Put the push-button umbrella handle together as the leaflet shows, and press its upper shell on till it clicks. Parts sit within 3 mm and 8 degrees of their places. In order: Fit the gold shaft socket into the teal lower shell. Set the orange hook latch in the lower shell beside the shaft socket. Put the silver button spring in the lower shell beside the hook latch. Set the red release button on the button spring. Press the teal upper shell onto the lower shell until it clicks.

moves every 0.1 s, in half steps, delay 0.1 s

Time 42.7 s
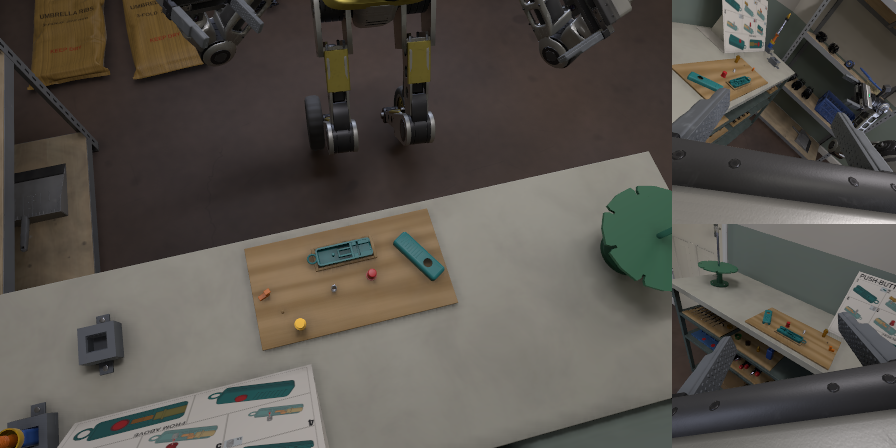C571 R460646386569512429439457434110e431710438 L587640388418513444444461573110e634703436

hold
B500500506
B500500520
R502500499 B500500538
L503500501 B500500552
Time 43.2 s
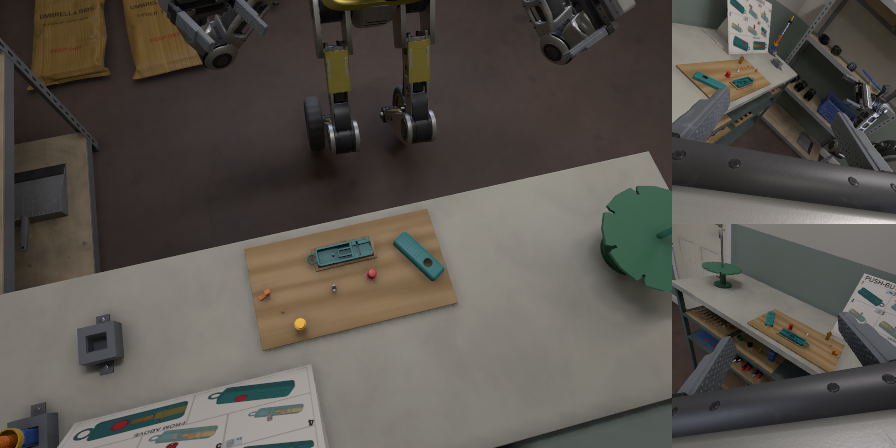C571 R464646383572512432442457431110e432710436 L590640391421513441441461571110e635703439

R502500499 B500500558
B500500556
B500500547
B500500531
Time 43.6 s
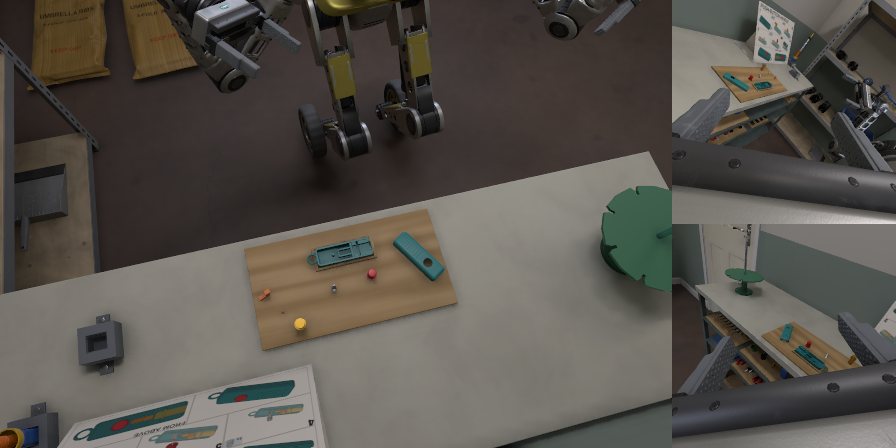C571 R481646373583512445454457422110e440710420 L604640402432513428430461560110e640703457

B500500513
R496500501 L497500499
hold
hold
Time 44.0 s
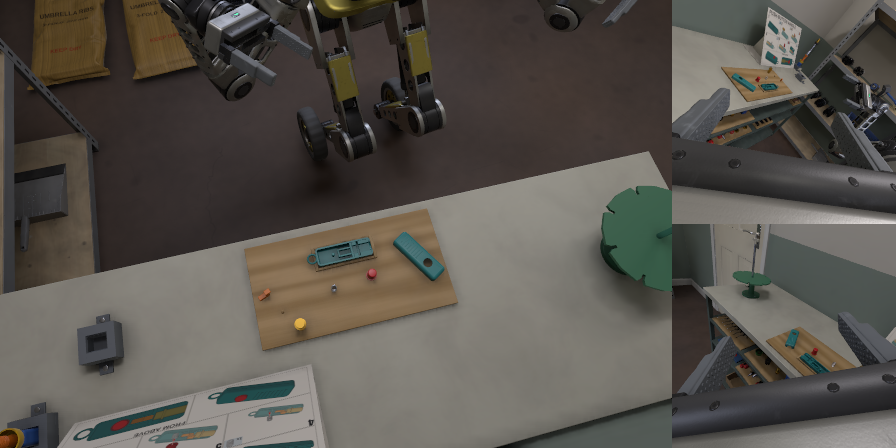C571 R485646371585512448457457421110e443710414 L607640405435513426427461557110e640703463

hold
R501506487503506501460
R501516470504512500460
R501526450508520499460
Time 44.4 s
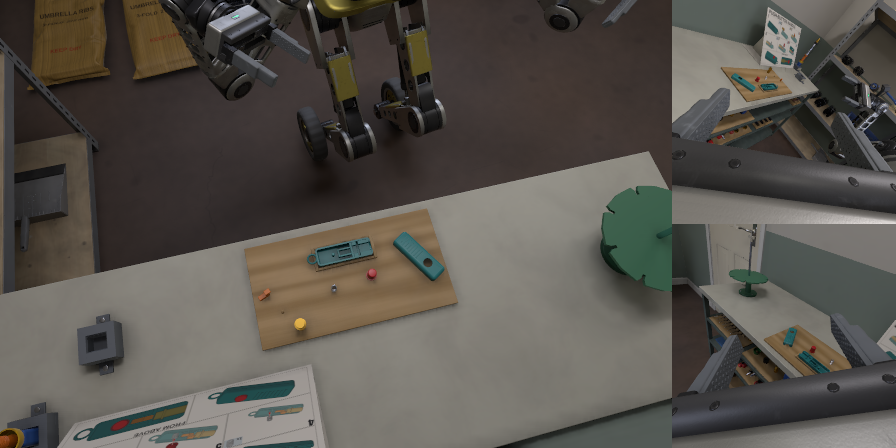C571 R485647369583513446455458421080e443710415 L607640405435513426427461557110e640703463

R503536432511528500472
R503542421513532501500
R503544417514536499500
R503544415514536499500
